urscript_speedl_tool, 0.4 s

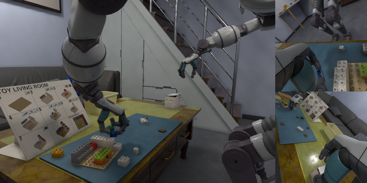R 378 93 1341, 0 100 0, -98 0 -20, 50, tips 22 23 153, 30 93 155, 6 93 154. L -103 315 760, -1 100 0, -96 -1 -26, 13, tips 25 -34 134, 26 -80 136, 9 -54 86. Camera 369, 0 16 99, 100 -1 0

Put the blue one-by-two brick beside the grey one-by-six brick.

speedl(in_tool([0.000, 0.000, 0.000, 0.00, 0.00, 0.00]), a=5) # right
rq_move(149) # right
set_thumb([0.000, 0.000, 0.000]) # right
set_index([0.000, 0.000, 0.000]) # right
set_middle([0.000, 0.000, 0.000]) # right
speedl(in_tool([0.050, 0.058, -0.069, 0.00, 0.00, -0.53]), a=5) # left
rq_move(255) # left
set_thumb([-0.001, -0.007, -0.003]) # left
set_index([0.002, 0.006, -0.004]) # left
set_middle([0.000, -0.003, -0.006]) # left
